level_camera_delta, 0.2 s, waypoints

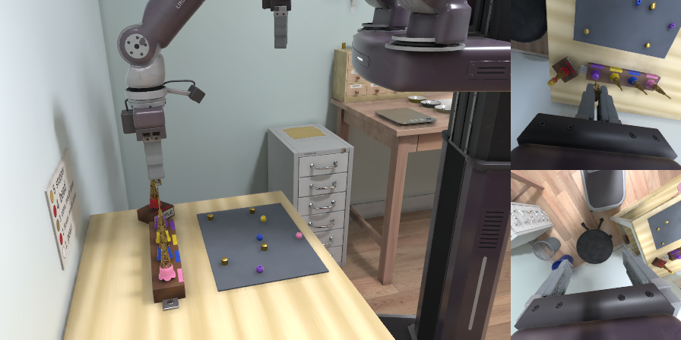R 63 100 1117, 0 100 0, -9 0 -100, 94. L -188 288 722, 1 100 0, 25 0 -97, 12. Base. Camera 431, -1 37 93, 100 2 0

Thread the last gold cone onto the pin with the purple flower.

L500518500500500500498 B500500500
